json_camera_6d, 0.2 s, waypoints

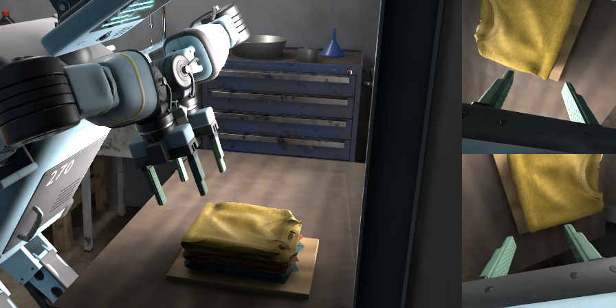R -93 73 1055, 31 91 28, 93 -23 -30, 75. L -60 34 1172, 30 93 22, -94 24 26, 75. Base. Camera 575, 1 -95 -32
{"right": {"position": [-0.093, 0.073, 1.055], "rotation": [0.205, -0.350, 0.914, 0.927, -0.230, -0.296], "gripper": 0.075}, "left": {"position": [-0.060, 0.034, 1.172], "rotation": [-0.189, 0.288, -0.939, -0.936, 0.236, 0.261], "gripper": 0.075}, "base": [0.000, 0.000, 0.000]}

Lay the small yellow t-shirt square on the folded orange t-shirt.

{"right": {"position": [-0.090, 0.060, 1.051], "rotation": [0.206, -0.350, 0.914, 0.936, -0.201, -0.288], "gripper": 0.080}, "left": {"position": [-0.058, 0.022, 1.167], "rotation": [-0.188, 0.288, -0.939, -0.945, 0.207, 0.253], "gripper": 0.080}, "base": [0.000, 0.000, 0.000]}
